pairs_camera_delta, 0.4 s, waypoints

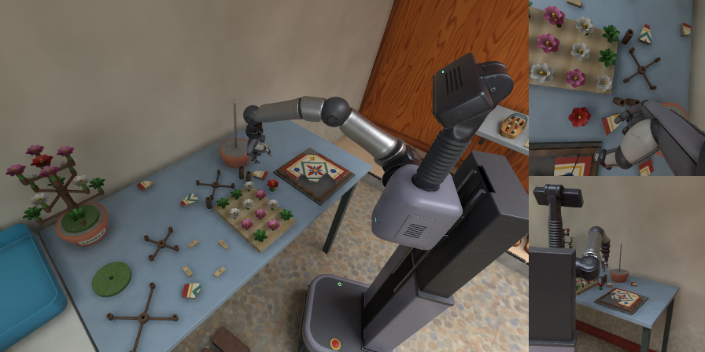R -3 -73 1117, 64 52 57, -77 46 44, 33, tips 12 8 104, 12 70 105, 5 37 62, -8 34 56. Base. Camera 867, 5 -72 -69

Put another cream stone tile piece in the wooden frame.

position x=-108 y=+18 z=-28 rotation rx=+9.1 ry=-4.4 rz=+32.0 grip=-1 thumb thumb_x=+0 thumb_y=+0 thumb_z=+0 index index_x=+0 index_y=-1 index_z=+0 middle middle_x=+0 middle_y=+0 middle_z=+0 ring ring_x=+0 ring_y=+0 ring_z=-1 | base forward=+0 left=+0 turn_left=+0.0
